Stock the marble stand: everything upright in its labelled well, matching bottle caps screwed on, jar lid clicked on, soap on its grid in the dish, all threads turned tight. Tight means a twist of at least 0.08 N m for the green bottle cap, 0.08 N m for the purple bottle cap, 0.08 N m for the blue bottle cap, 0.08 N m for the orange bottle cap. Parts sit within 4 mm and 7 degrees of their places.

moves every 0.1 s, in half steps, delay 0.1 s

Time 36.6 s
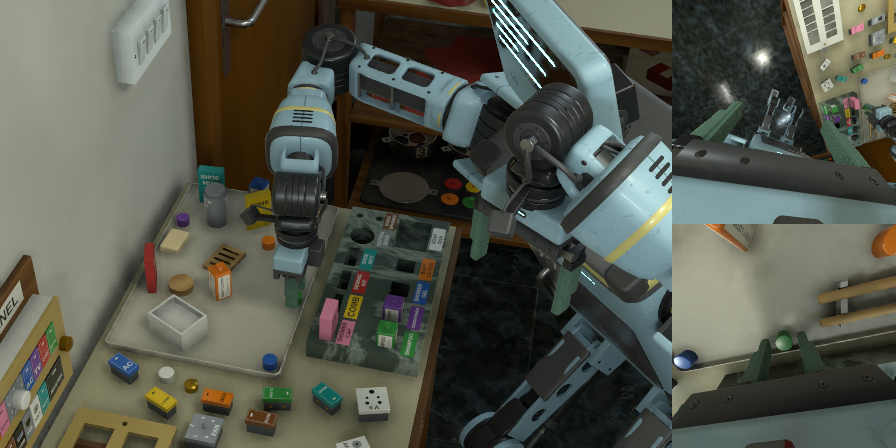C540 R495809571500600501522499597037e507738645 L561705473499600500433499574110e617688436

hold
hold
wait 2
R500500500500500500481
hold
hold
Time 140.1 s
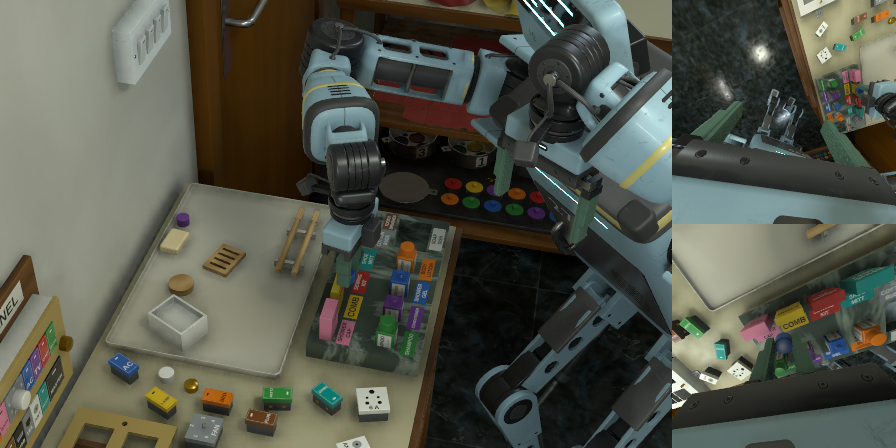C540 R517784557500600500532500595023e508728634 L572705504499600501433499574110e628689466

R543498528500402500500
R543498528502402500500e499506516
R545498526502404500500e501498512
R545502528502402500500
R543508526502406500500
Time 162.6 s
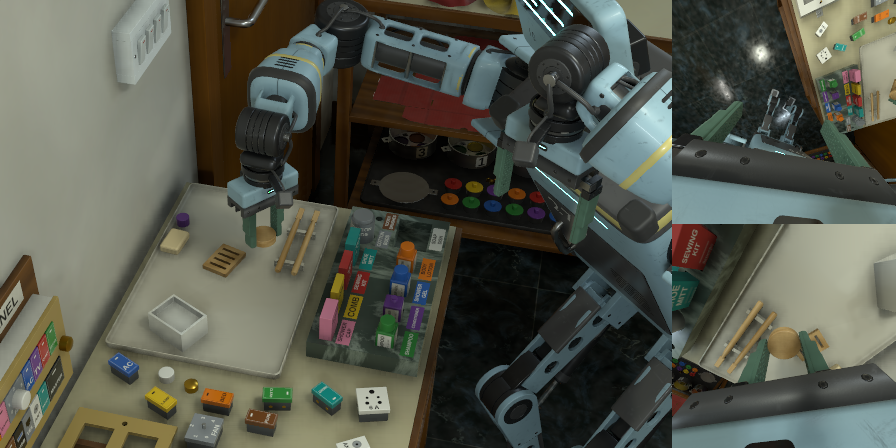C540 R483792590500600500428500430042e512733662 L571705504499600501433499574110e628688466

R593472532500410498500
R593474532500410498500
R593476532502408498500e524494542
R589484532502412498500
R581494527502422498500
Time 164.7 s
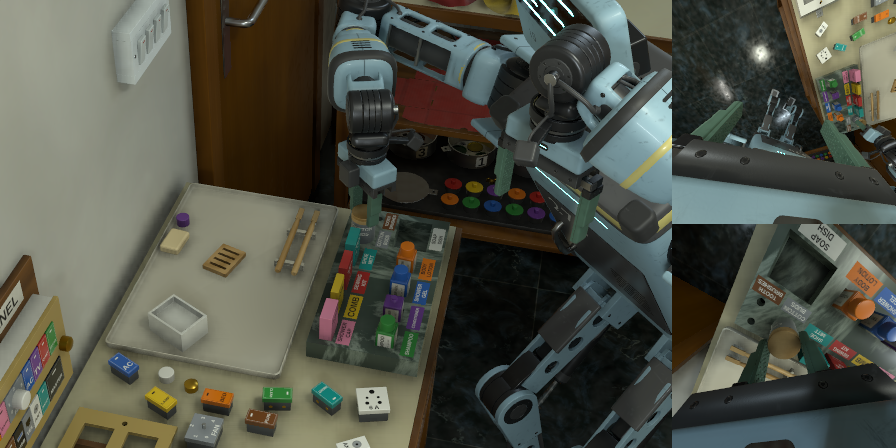C540 R524792604501600501553500415042e522737681 L572705504499600500433499574110e628688466

hold
R500510500502500500510
hold
hold
hold
R500492500
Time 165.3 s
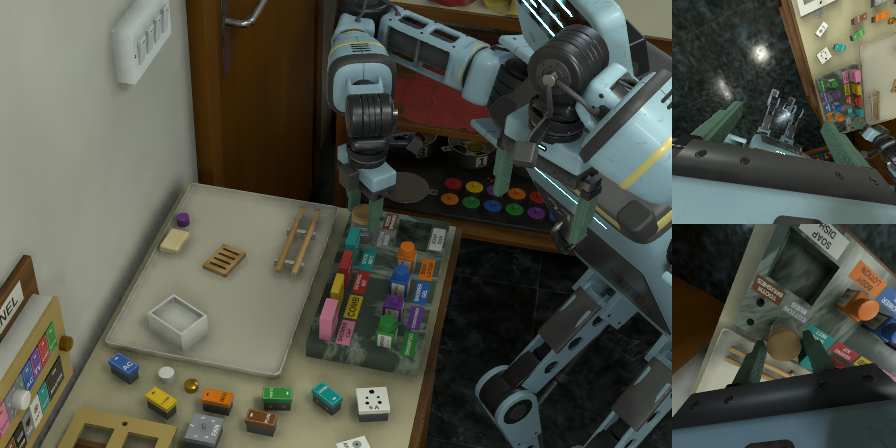C540 R524793604501600502553501415052e522737681 L571705504499600501433499574110e628689466

R500482500
R498474500e502486500
R498472498e502482504
R500478498
hold
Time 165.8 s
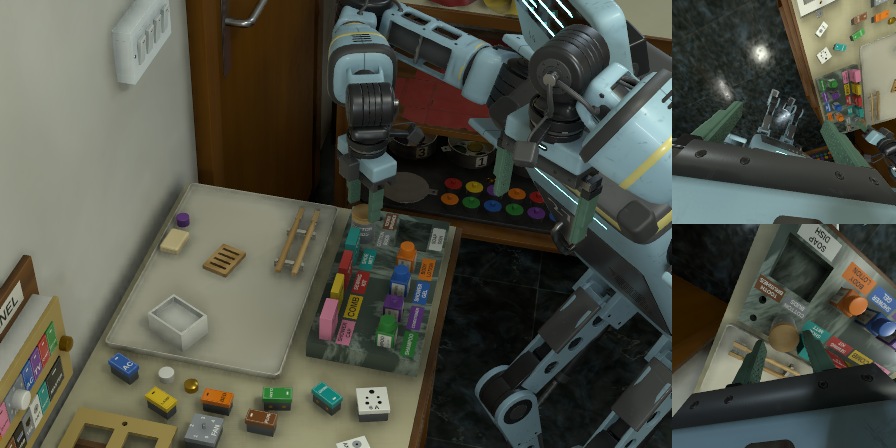C540 R524788604501600501553501415052e522734681 L571706504499600501433499574110e628689466

hold
hold
R500500500500500500462
hold
hold
hold
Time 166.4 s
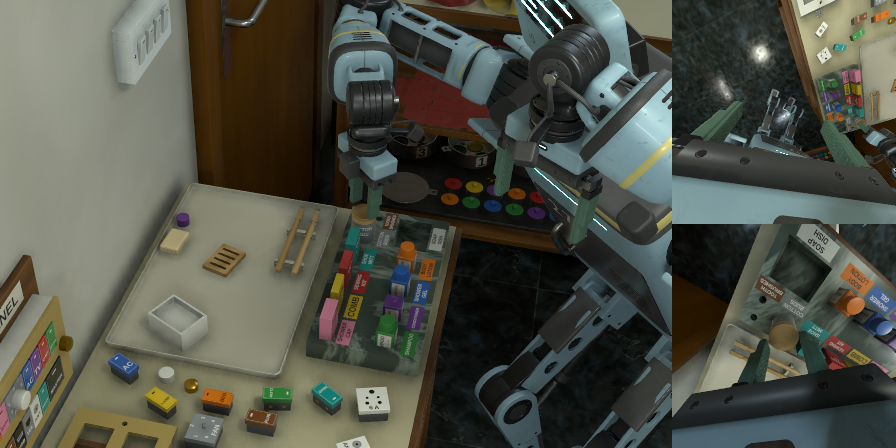C540 R524787604501600502553501415035e522734681 L572705504499600500433499574110e628689467

hold
hold
R500502500
R500508500
R500516500
R498522500
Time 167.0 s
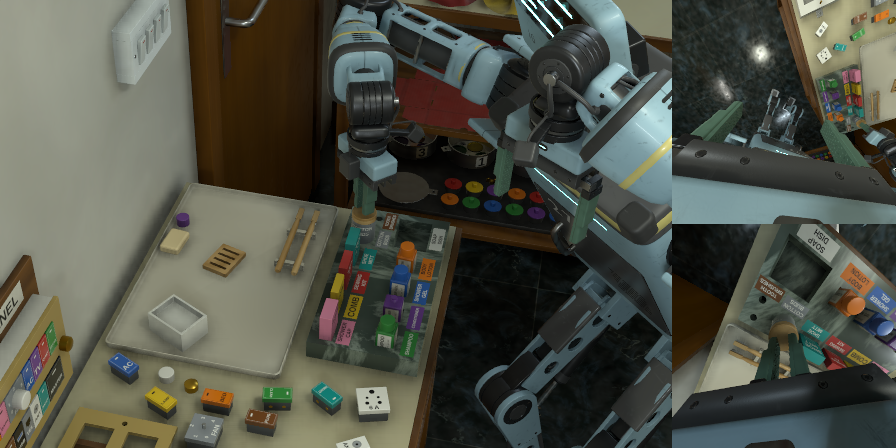C540 R524788604501600502553501415014e522734681 L572705504499600500433499574110e628689467

R498522500
R500530502
R500536502
R500538502500500498500
hold
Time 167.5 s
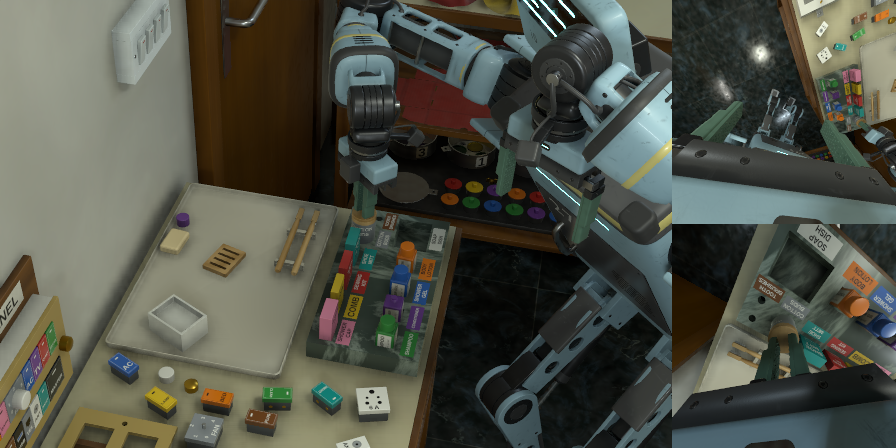C540 R524789604500600501553501415014e522735681 L572705504499600501433499574110e628689466

hold
R500530502
R500518502
R500502502
R500484500
R500474500
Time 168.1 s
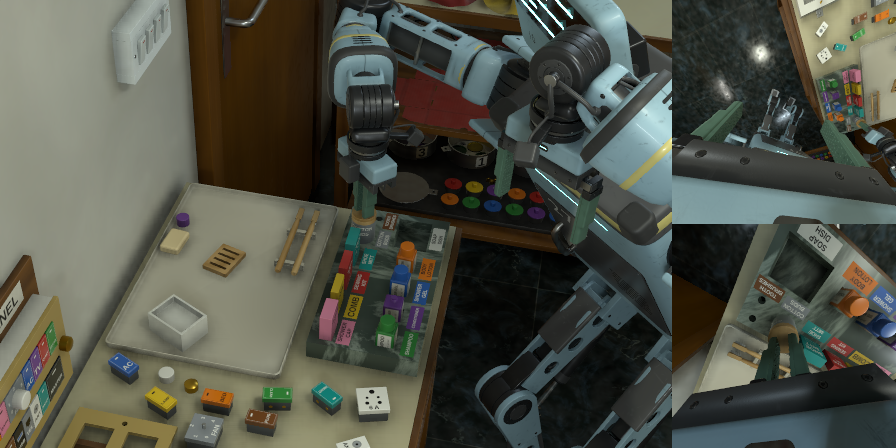C540 R524789604501600501553501415014e522735681 L571706504499600501433499574110e628689466

R500474500
R500486500
hold
hold
R485502489500498500540
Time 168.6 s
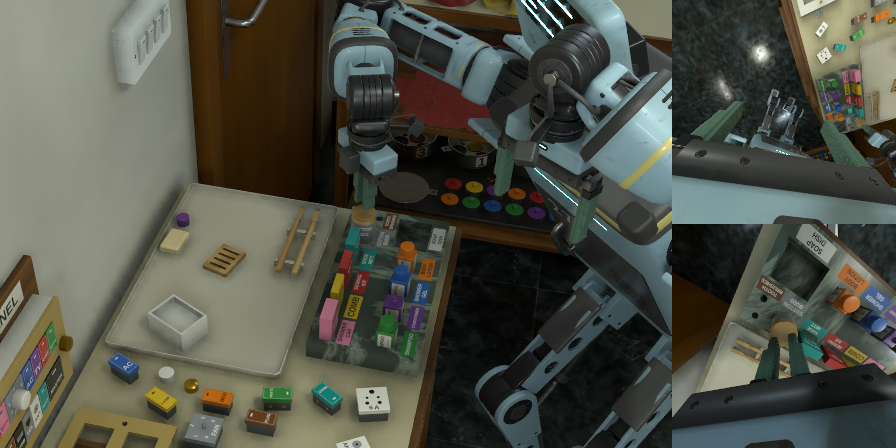C540 R524784604501600501553501415014e522734681 L572705504499600500433499574110e628689467

R468502479498496502540
R444506461498492504540e479490468
R425508447496490504540
R408508436497490506538
R399510431495488507500
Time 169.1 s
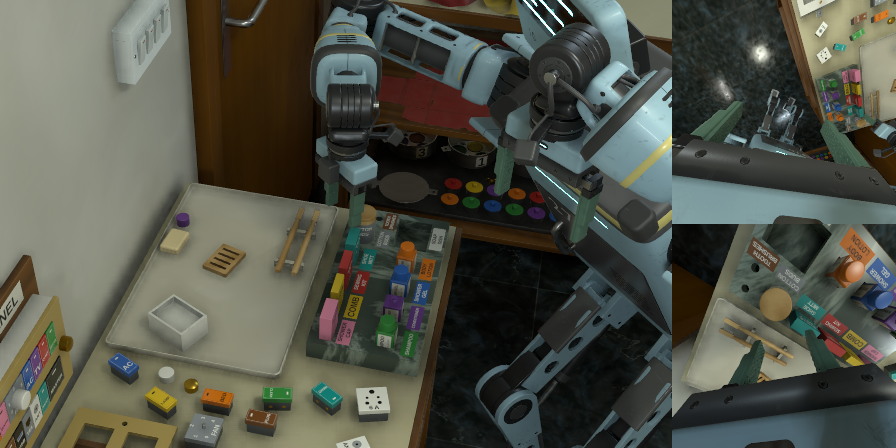C540 R512785596499600500558500418065e518732674 L572705504499600500433499574110e628688466

R395508429495486507500e469500428
R395508429495486507500e473494426
R395510427495488509500
R395510427493488509500
R397510429493488507500
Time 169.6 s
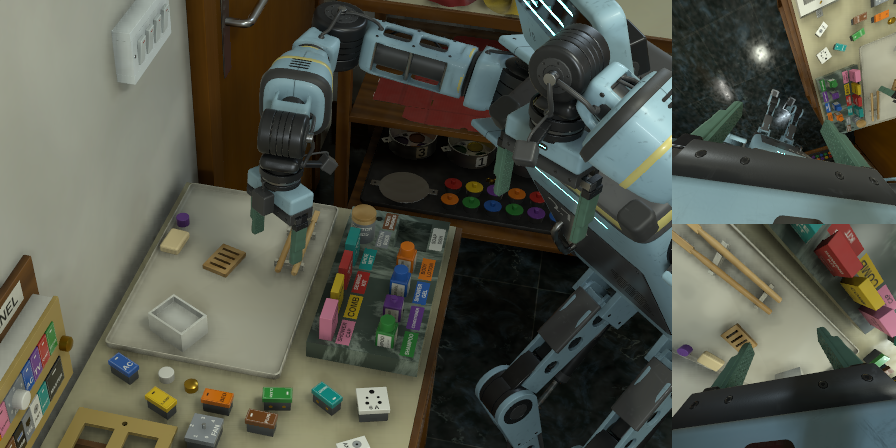C540 R484788577494600495567500426089e510732654 L572705504499600500433499574110e628688466

R397508429495488507500
R404512432495488507500
R412514438495488507500
R425520449495490507500
R440524459497492506500
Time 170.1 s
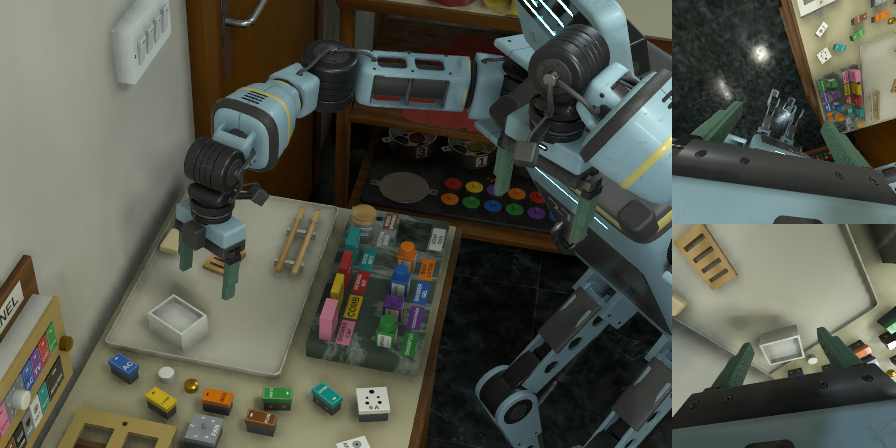C540 R457791558491599489575499434089e507737628 L571705504499600500433499574110e628688466

R459526474496496504500
R478526484
R489518495
R496508498500498502500
hold
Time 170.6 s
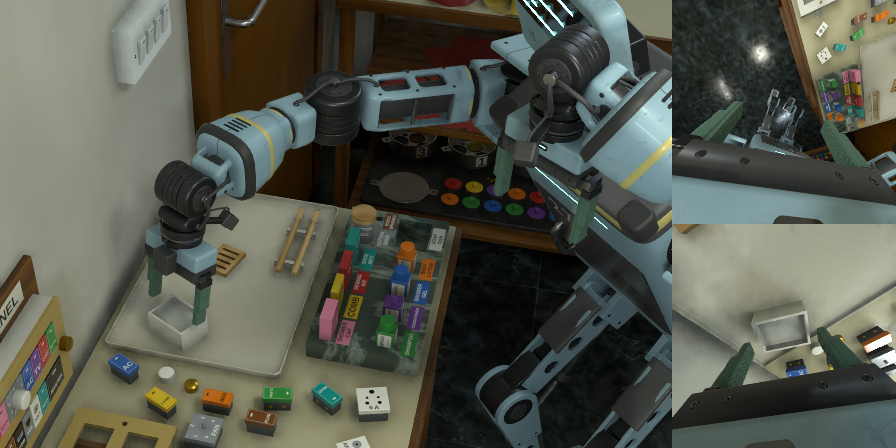C540 R448798551489598486578500437089e508742614 L571705504499600500433499574110e628688466

hold
R500498500
hold
hold
hold
R502510500
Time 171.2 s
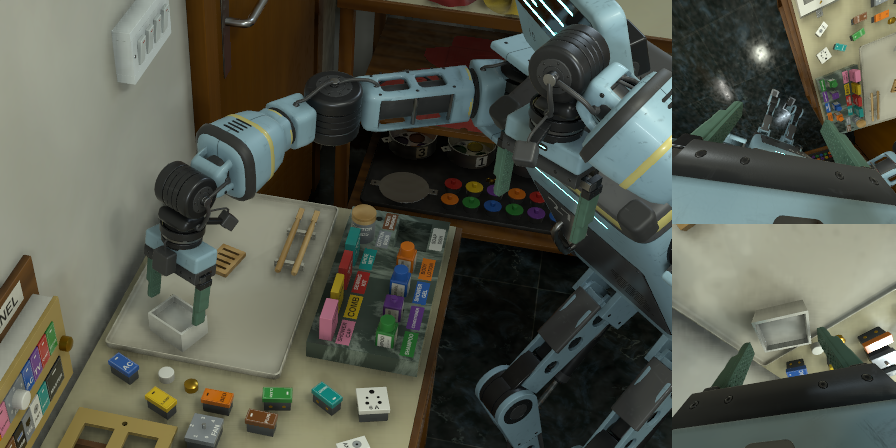C540 R448798551488598486578500437089e508742614 L571705504499600500433499574110e628688466

R502520500498502500500
R502524500
R500520500
R500514498
hold
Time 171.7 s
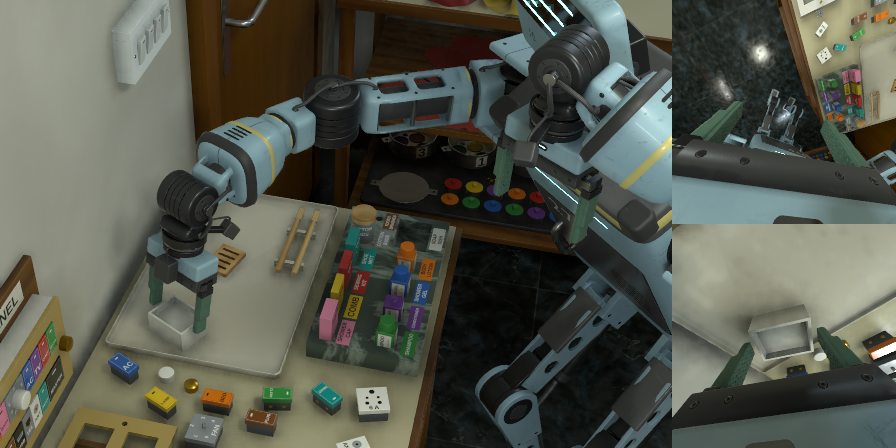C540 R448802551488598485577500437089e508744615 L571705504499600501433499574110e628688466

R500500500
hold
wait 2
R500500500500500500483
hold
hold
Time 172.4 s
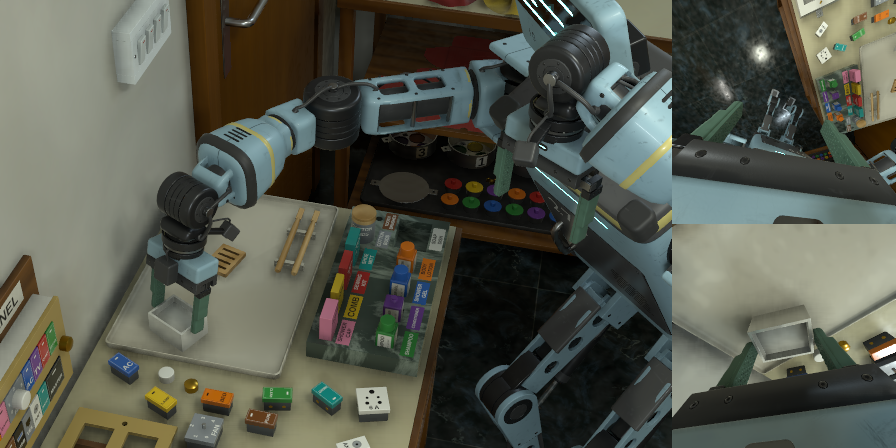C540 R448803551488598485577500437076e508744615 L571705504499600501433499574110e628688466

R500500500500500500493
R500492500
R500476500
R500450500500500500504
R502426500
R502412500
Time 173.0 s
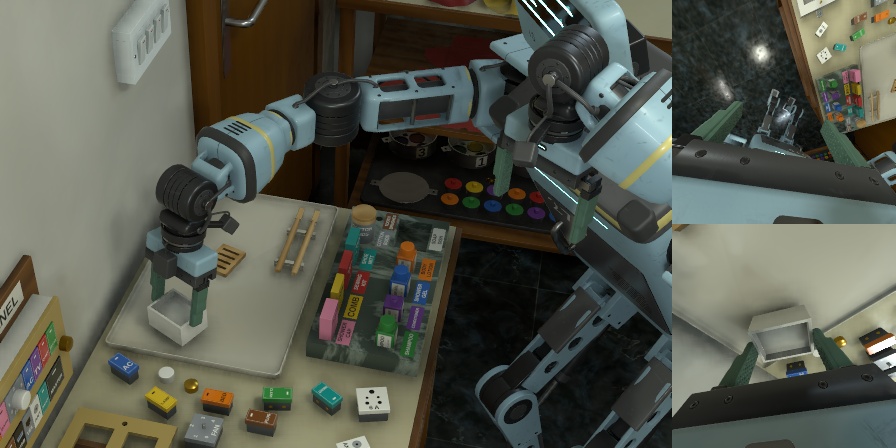C540 R448798551488598485577500437076e508742615 L571705504499600501433499574110e628688466

R500412500
R500426500
R500450500
R500472500
hold
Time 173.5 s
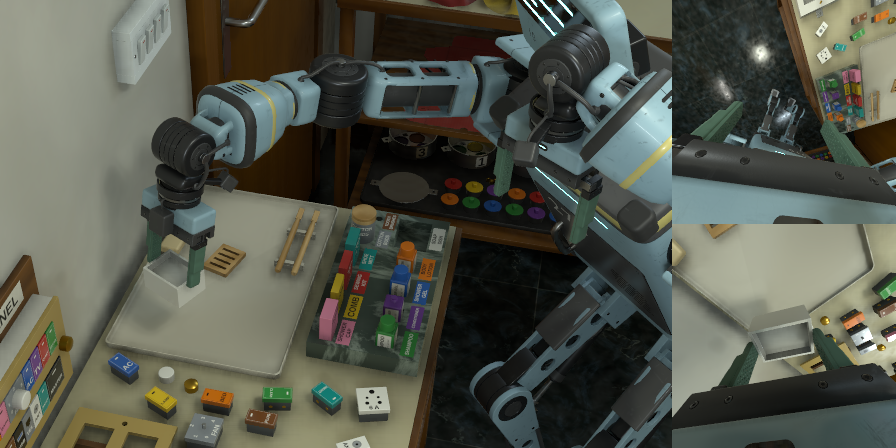C540 R448777551488598486577500437076e510732613 L572705504499600500433499574110e628688466

hold
hold
B498498500
B494492500
B487484501
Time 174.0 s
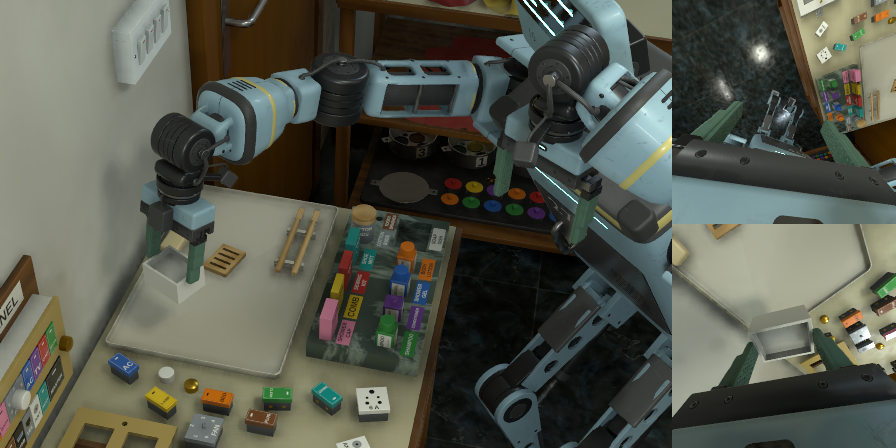C540 R448776552488598486577500437076e510731613 L572706504499600501433499574110e628688467

B481476501
B478472501
B477471501
B479473501
B483478500
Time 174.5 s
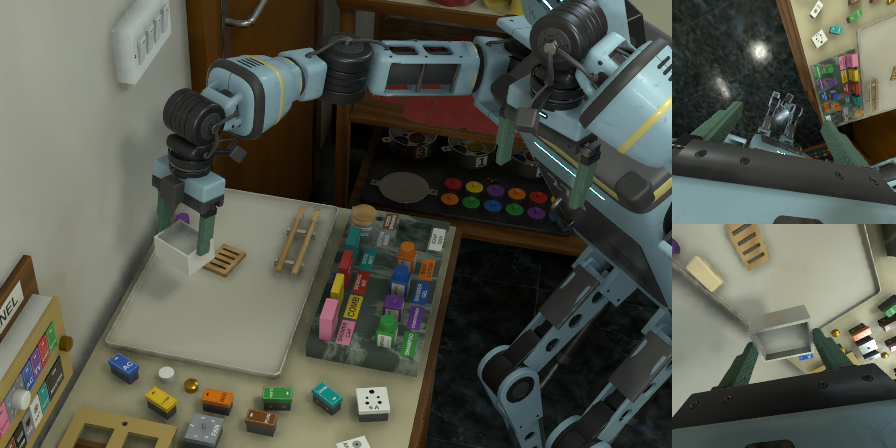C540 R451776569488598485578500437076e512731628 L574705522499600500433499574110e631688483

B488485500
hold
hold
hold
hold
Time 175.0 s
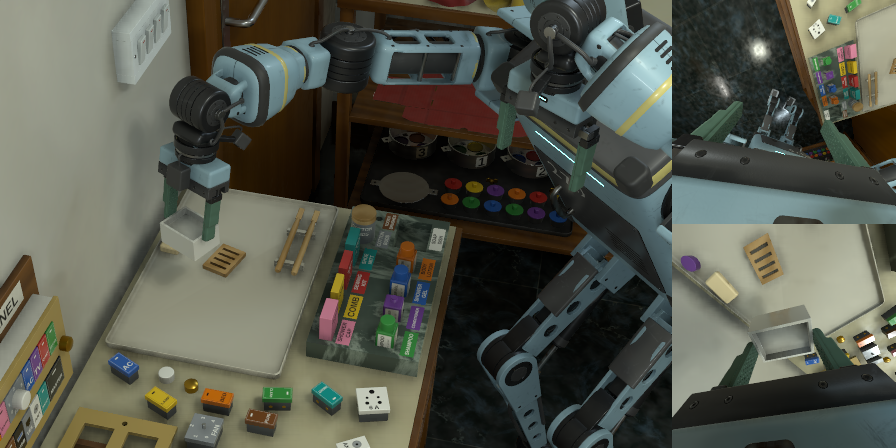C540 R452776575488598485578500437076e513731637 L575705528499600500433499574110e632688491

hold
hold
hold
hold
R510498503500494500500
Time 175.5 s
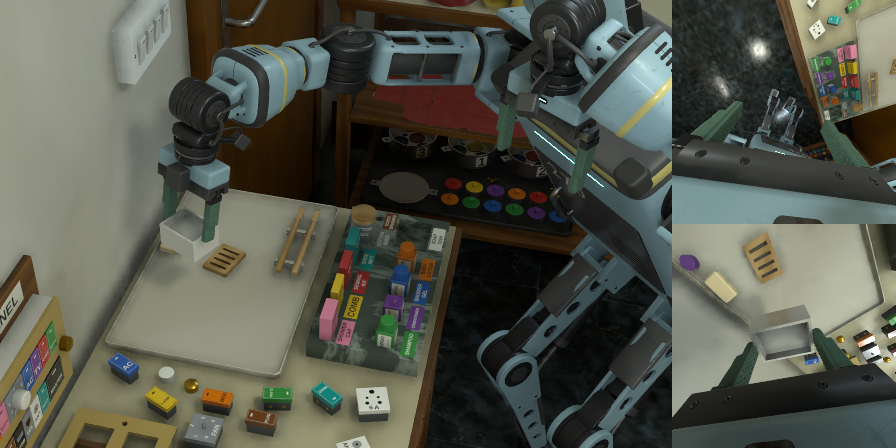C540 R452776575488598486578500437076e513731636 L575705528499600501433499574110e632688491

R523496508500486500500
R541494512500474500500
R564496518500462500500
R587494524500448500500
R603492531500436500500
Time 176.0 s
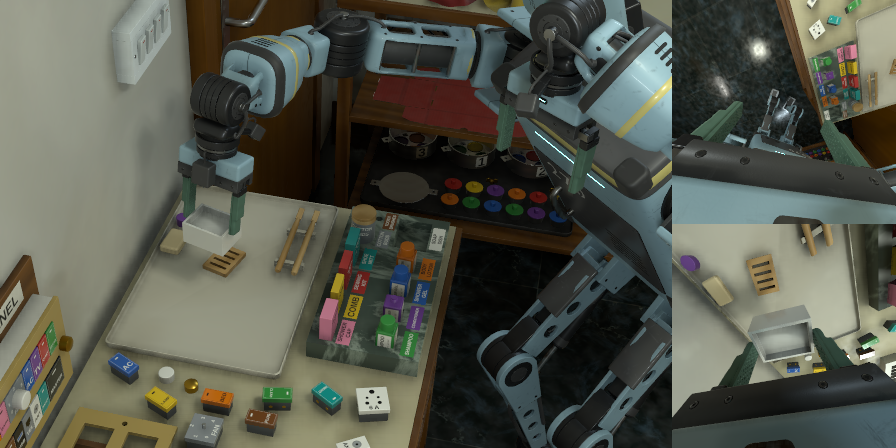C540 R463776579492598483591501458076e511731649 L575705528499600501433499574110e632688491

R616492534500430498500
R624492537500424498500
R626492539500422498500e508504568
R628492539500422498500e509502557
R628492539500422498500e510498547
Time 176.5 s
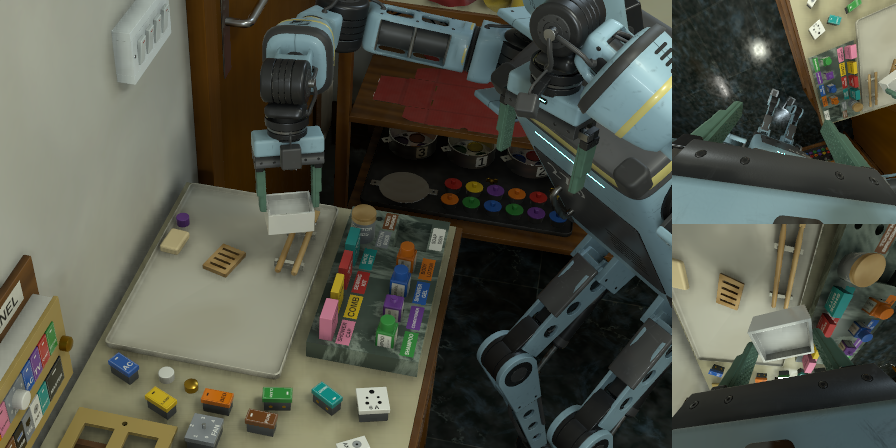C540 R495774589505598481597500525076e512733671 L575705528499600501433499574110e632688491

R626494539500424500500
R624494541502424500500
R624496541502422498500
R620512537502426498500
R610532536502432498500e498512504
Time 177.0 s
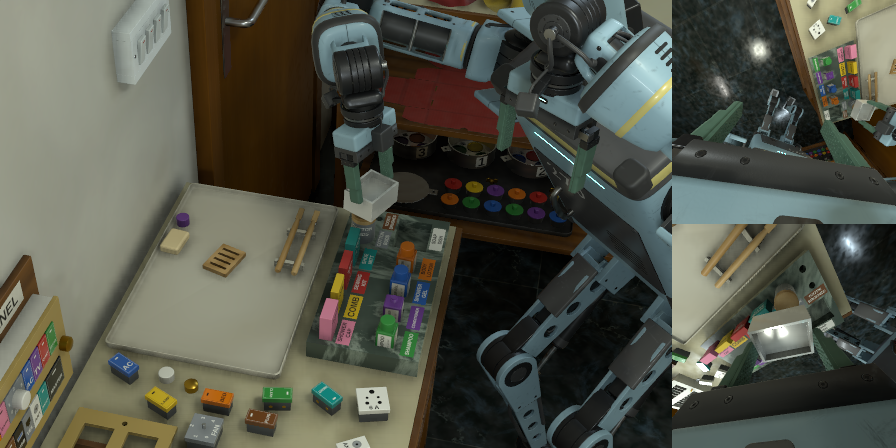C540 R529773600516598490556500583076e514733681 L575705529499600501433499574110e632689491

R585558528500446498500e500520498
R554576517500464498500e498532496
R529570509500482498500
R510548503500494500500
R502524500500498500500
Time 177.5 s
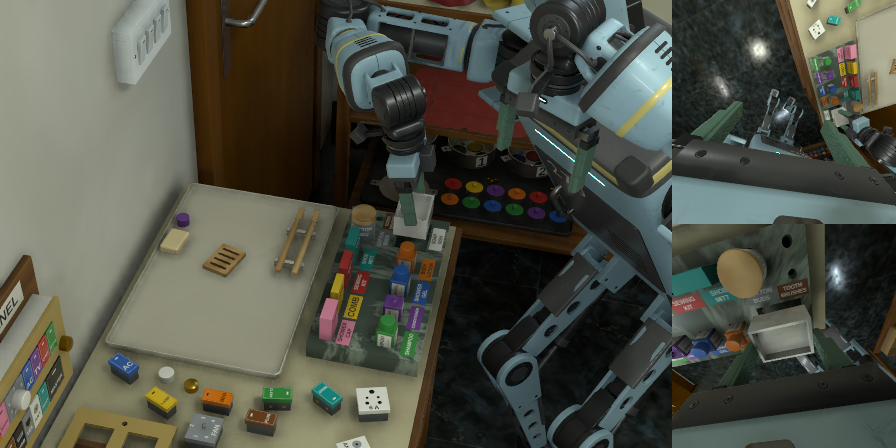C540 R546789605520598496522499597076e513740681 L575705528499600501433499574110e632688491

hold
hold
R500498500
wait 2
R500502500504500504500
R500506500509500505500
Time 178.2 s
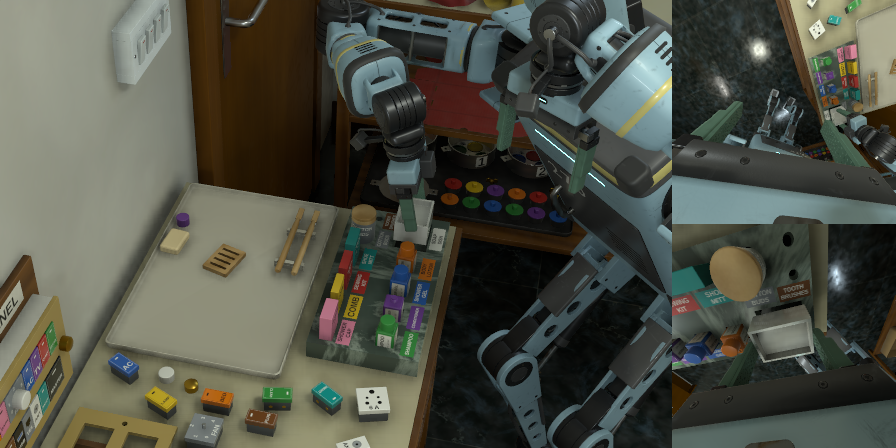C540 R546791605519598497522499598076e513742681 L575705528499600501433499574110e632688491

R502508498511500507500
R502510498511500509500
R502512500
R500512500502500502500
R502508498
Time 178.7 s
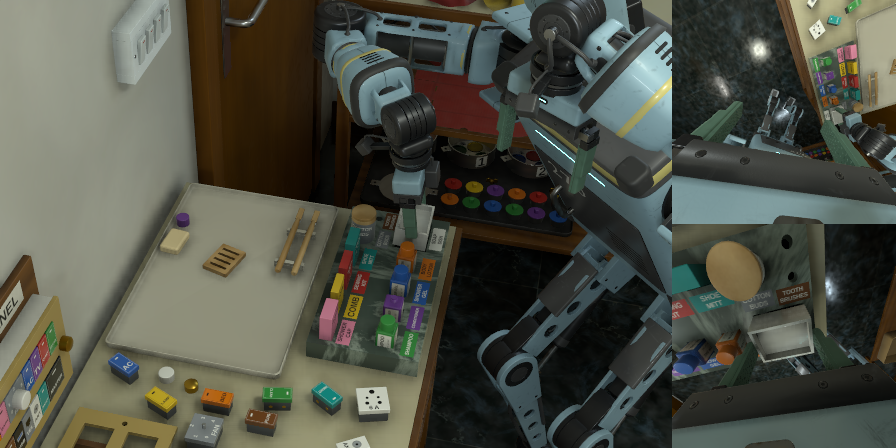C540 R547794605513599504522493597076e512741675 L575705528499600501433499574110e632688491

R503504494498500498500
R502506498491500493500
R498510502485500489500
R498518502487500491500
R498522502
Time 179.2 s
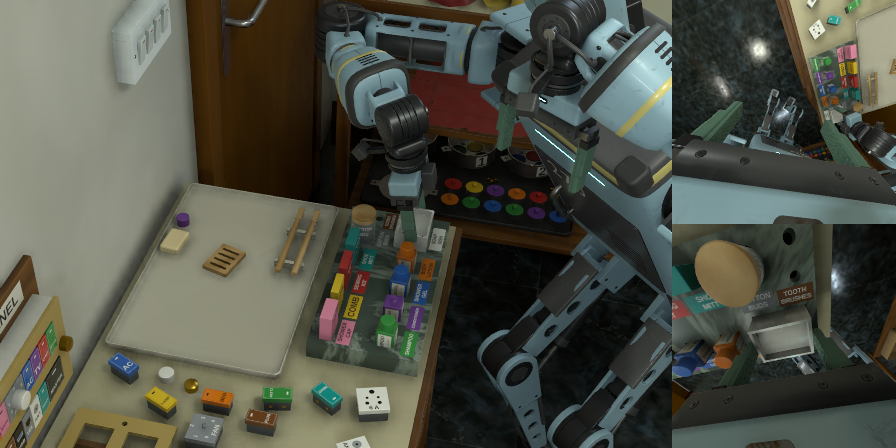C540 R547796605519598497522498597076e513744679 L575705529499600500433499574110e632688491

R498524502
R498522502
R500512502
hold
hold
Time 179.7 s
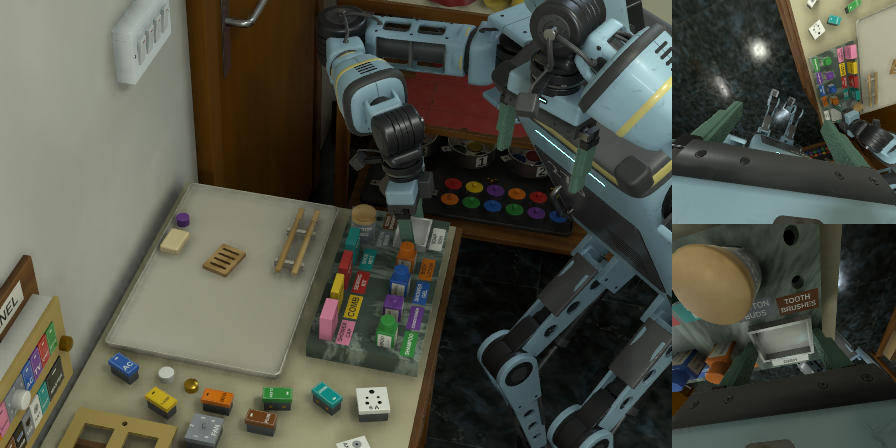C540 R546801605520598497522499597076e513747681 L575705528499600501433499574110e632688491

R500502500500500500510
hold
hold
hold
R500496500e498488502
R500482500e498484502
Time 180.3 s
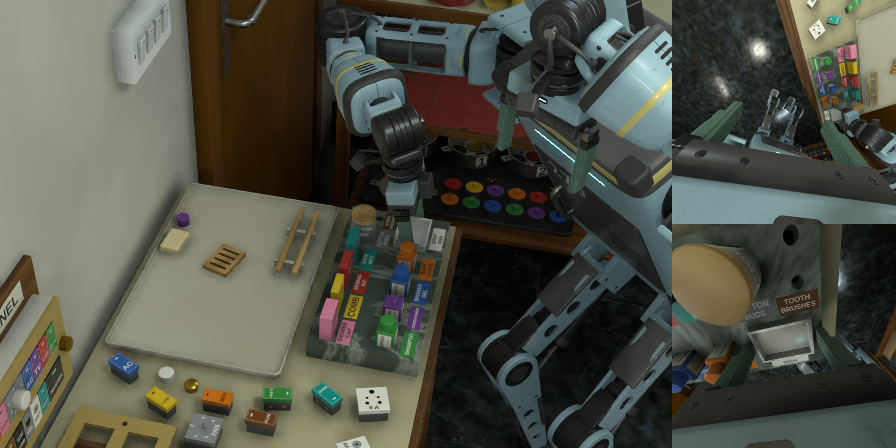C540 R546802605520598497522499598086e513748681 L575705528499600500433499574110e632688491

R498460500e500480498
R488432497e500466500
R472416497500502502500
R443428493500506504500
R415454488503508506500
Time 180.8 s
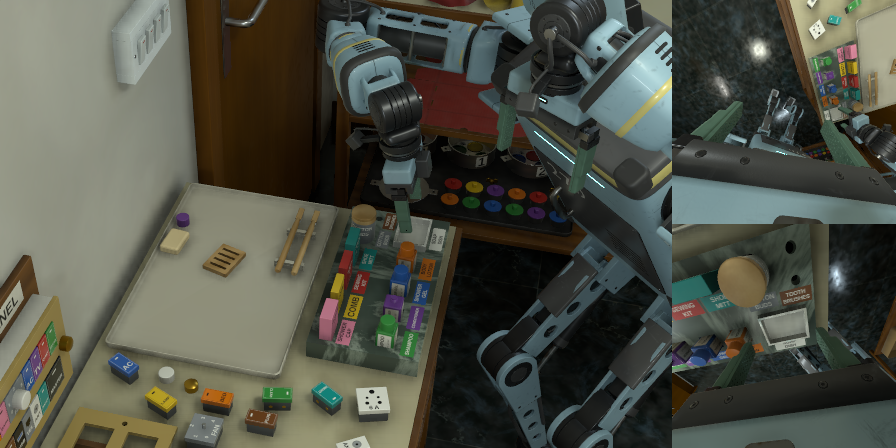C540 R543788605519598496523499597086e513740681 L576705528499600500433499574110e632688491

R390488484503510508500
R376516483503512508500e497500488
R370532484503512508500
R370534484503512510500
R370538484503512512500
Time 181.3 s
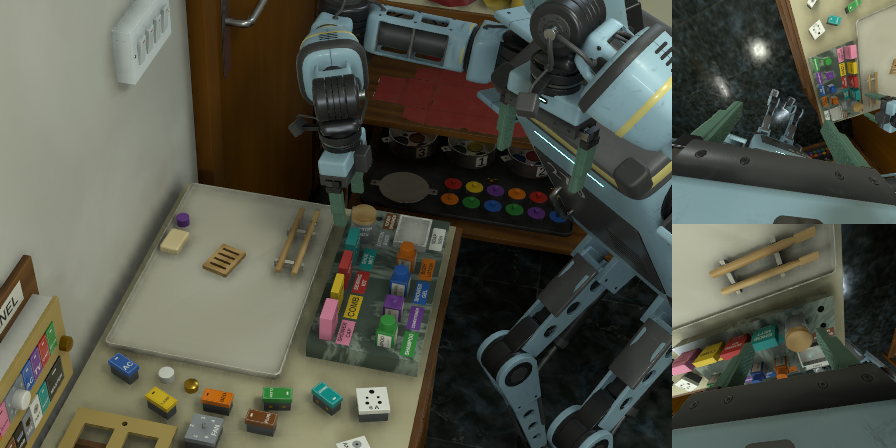C540 R514785601513599497532499595086e513739679 L575705528499600500433499574110e632688491

R372538483503512510500
R372540483505512510500
R374542483505512510500e493508440
R384546484503512510500
R400550487503510510500
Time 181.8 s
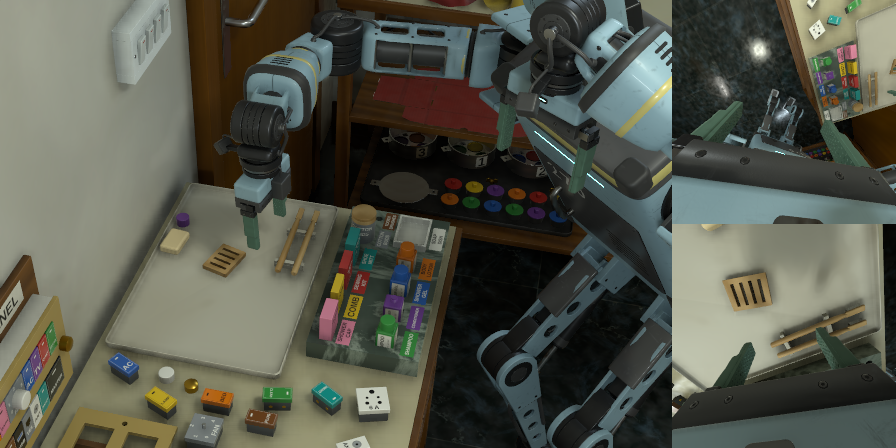C540 R479795596505600500543498590086e510742666 L575705528499600500433499574110e632688491

R435548492503506508500
R467538495
R486522499
hold
hold
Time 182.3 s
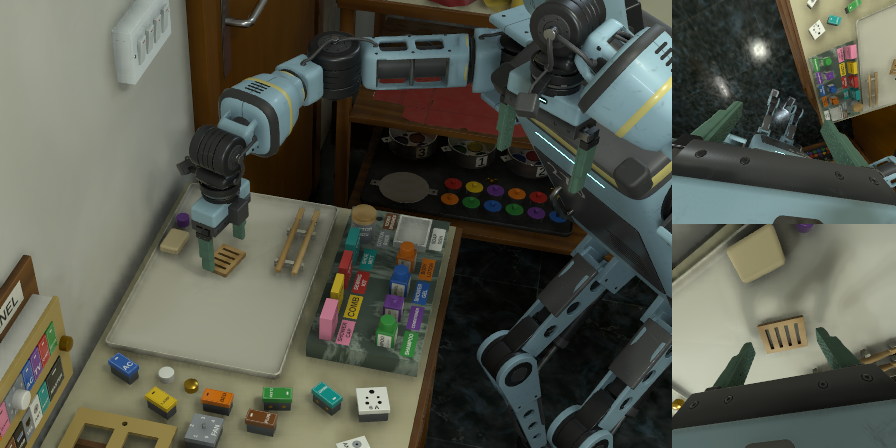C540 R463806594501600501548499588086e510746655 L575705528499600500433499574110e632688491

hold
hold
R500508500500502500493
R500516498
R500520498
R500518500
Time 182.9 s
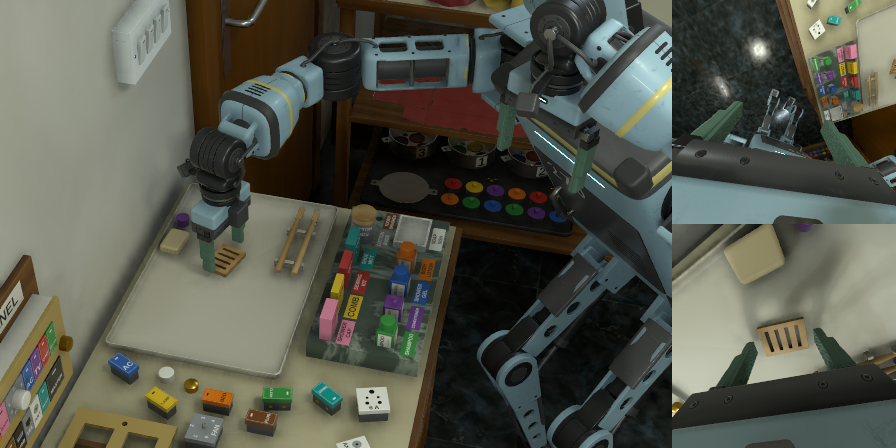C540 R463807594501600501548499588079e510747655 L575705529499600500433499574110e632688491

hold
hold
R500500500
hold
hold
R500500500500500500483
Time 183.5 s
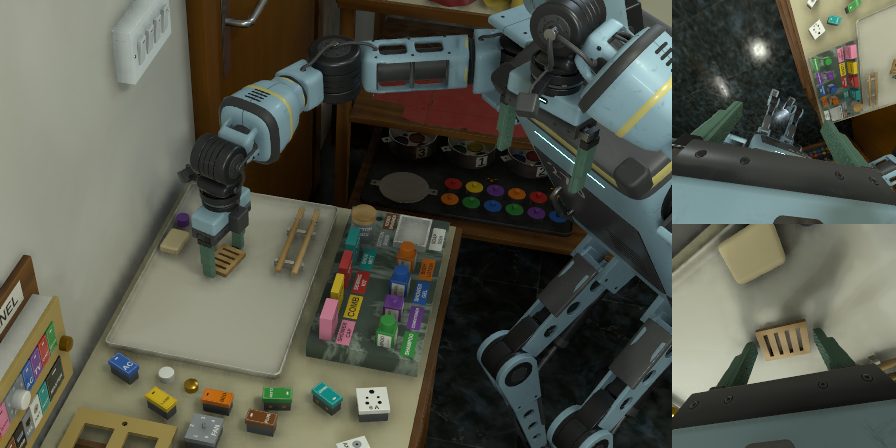C540 R463810594501600501548499588079e510748655 L575705528499600501433499574110e632688491

hold
hold
hold
R500490500
R500472500500500500494
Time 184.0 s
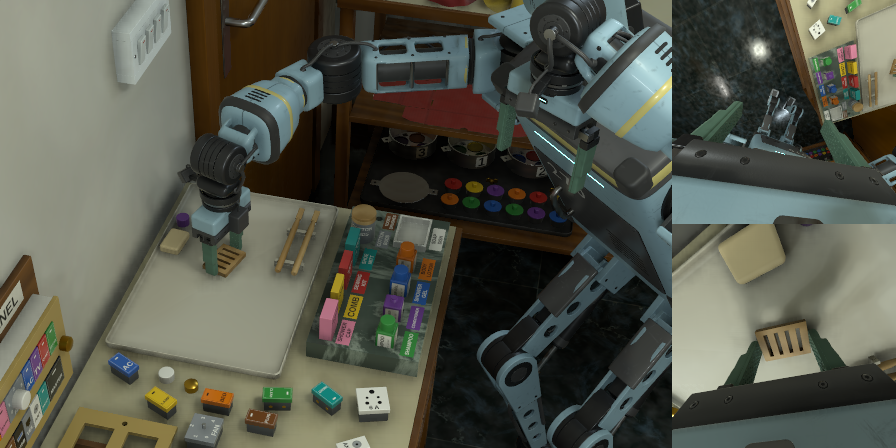C540 R463810594501600501548499588066e510748655 L575705528499600500433499574110e632688491

R512452501500498500500
R532434503500496500500
R561432509500494500500
R592448514500492500500
R612462516500490500500
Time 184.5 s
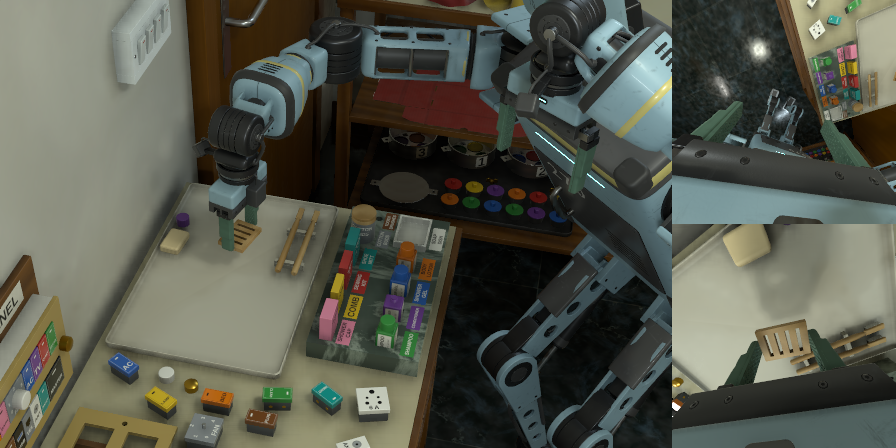C540 R473795595500600501545499589065e510742661 L575705528499600501433499574110e632688491

R622466517500488498500e509478557
R626468517502488498500
R628468517502488498500
R628470517500488498500
R628468517500488496500
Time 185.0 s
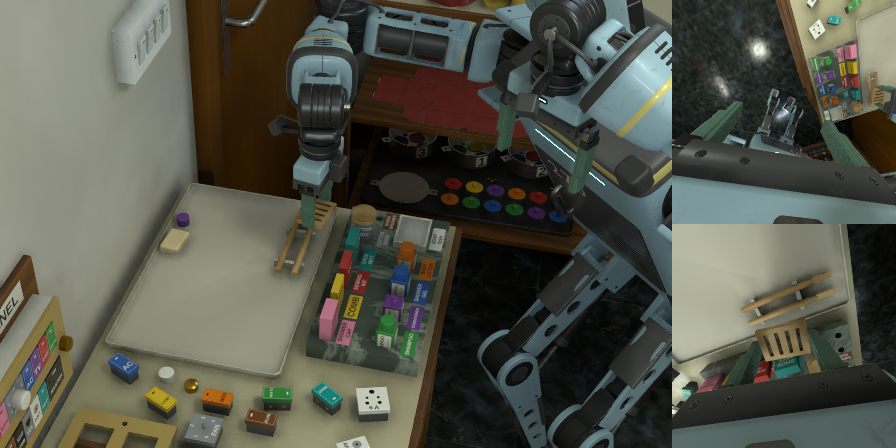C540 R507785600499600501535499594065e512737676 L575706528499600501433499574110e632688491

R628466517502486496500e505478506 Le500500502
R626466517502488498500e502472496
R614480516500490498500e501478488
R591502512500490498500e498490482
R565532506e494508482
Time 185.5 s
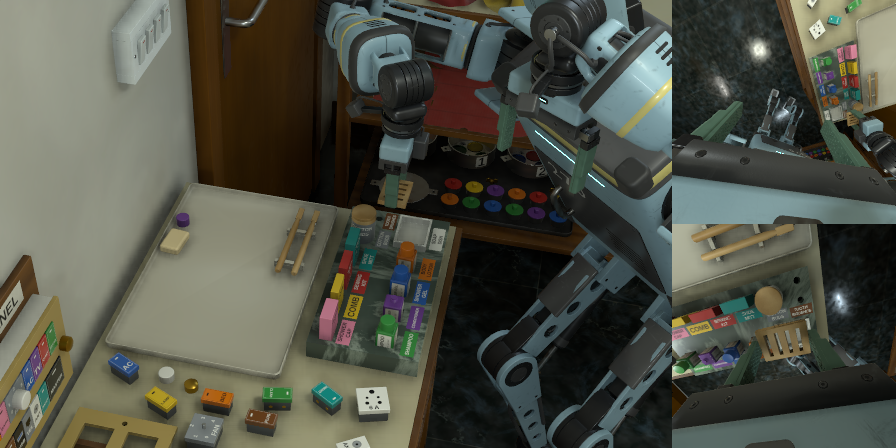C540 R539778605499600501524500597065e513732677 L576705528499600501433499574110e632688491

R534566503e493530489 Le500500500
R512578501500498498500e496538496
R504564500
R500538500
R500516500
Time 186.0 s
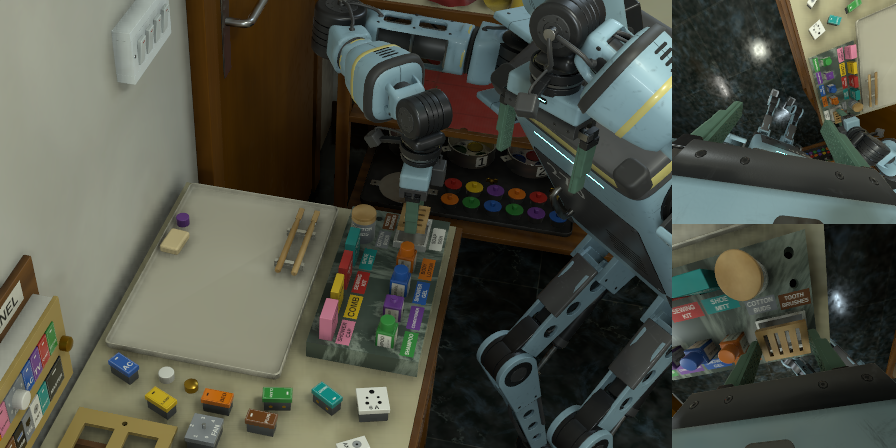C540 R546794605500600501522499598065e512739674 L575705528499600500433499574110e632688491

hold
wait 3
R500504498498500498500
R500508498496500496500
R500510498494500497500
R502512498492500497500
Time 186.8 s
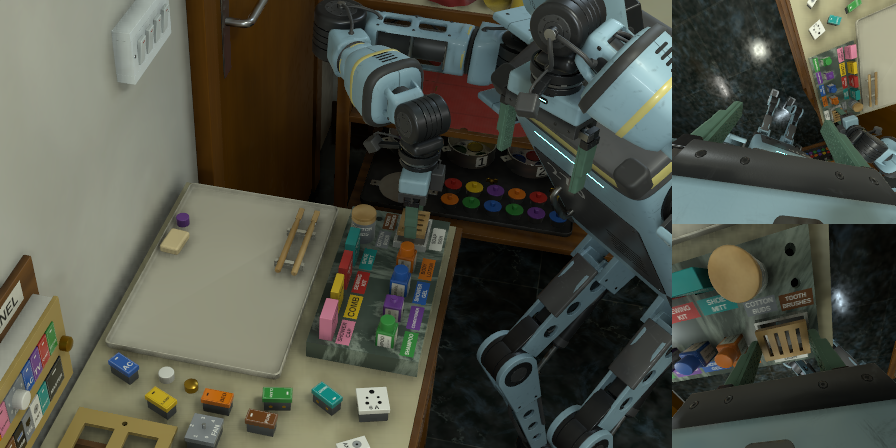C540 R546796605501600499522500598065e512741676 L575705528499600501433499574110e632688491

R502512500
R500512500
R498508502
R497504506
R497504506506502503500
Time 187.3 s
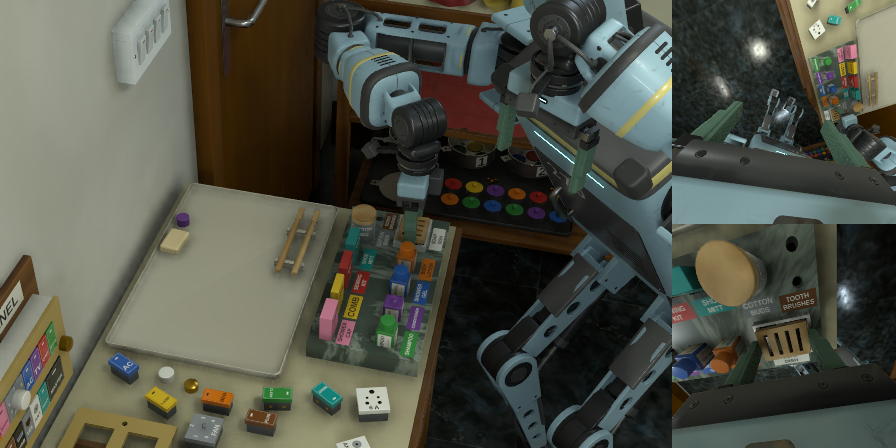C540 R546799605503600496522504598065e512743678 L575705528499600501433499574110e632688491

R498506500511502507500
R502504496509500505500
hold
hold
hold
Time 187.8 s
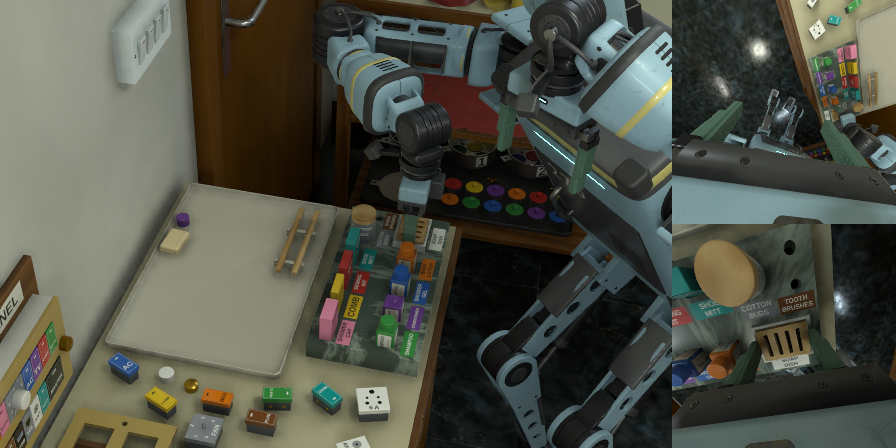C540 R546800605500600501523499597065e511743674 L575705528499600501433499574110e632688491

R502500500500500500510
R502500498500500500506
hold
hold
hold
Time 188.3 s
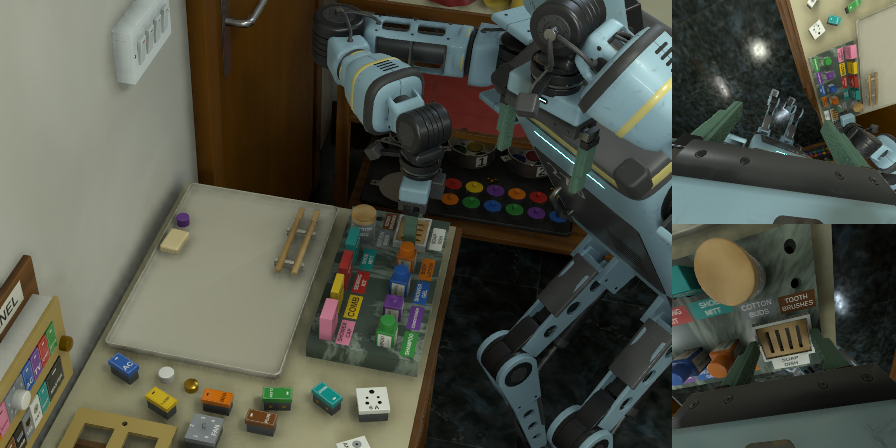C540 R546800605500600501523499597071e511743674 L575705528499600500433499574110e632688491

hold
R498484500
R494466501
R480446500
R462434501500500502500
R430444500500502504500e508470525
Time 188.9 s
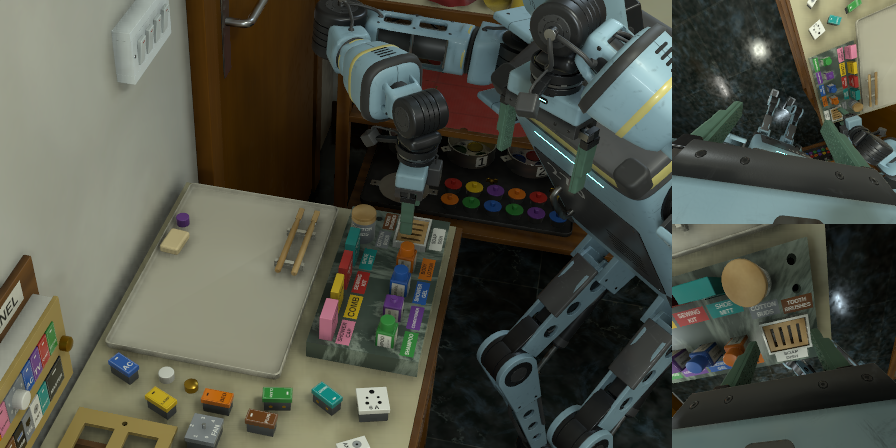C540 R543791605499600501523499597071e512739675 L575705528499600501433499574110e632688491

R403466499502502504500e506480526
R386490500503502506500
R380508501503502508500
R378518501503504508500
R377520499501504508500
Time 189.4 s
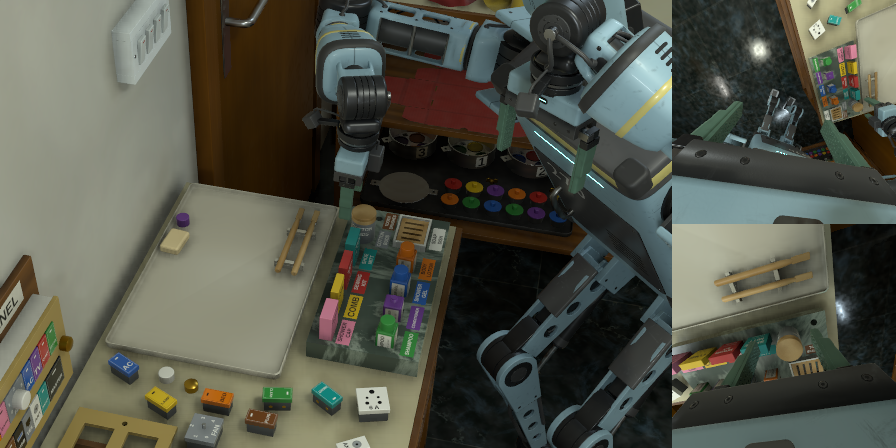C540 R514786605495600503525498597071e513736681 L575705528499600500433499574110e632688491

R375520499501502508500
R378522501503502508500e494502478
R377522499503504508500
R377518497501504508500
R377520499501502508500
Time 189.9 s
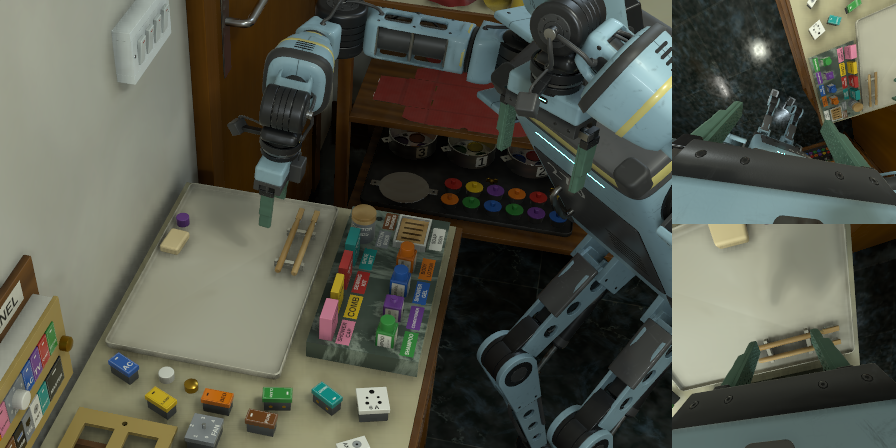C540 R481791605490599505528498596071e512739677 L575705529499600500433499574110e632688491

R377522499503502510500
R379524499503502510500
R387526498501502508500
R407530498501502506500
R428534499503502506500
